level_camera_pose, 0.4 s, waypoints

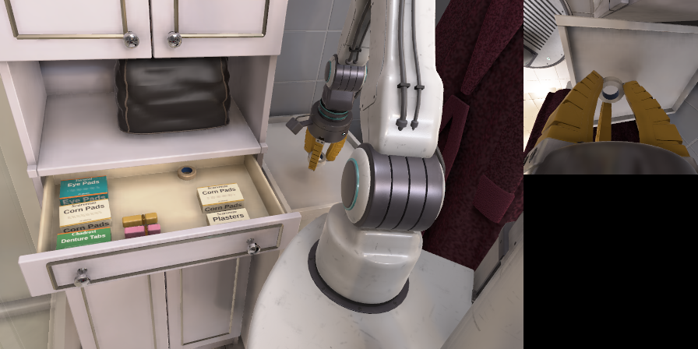R 190 532 775, -1 97 23, -60 -19 78, 36. Camera 1395, 7 61 79, 99 -11 0
R548633444499597523440481578036

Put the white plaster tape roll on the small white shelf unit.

R567647455501600509447493585027
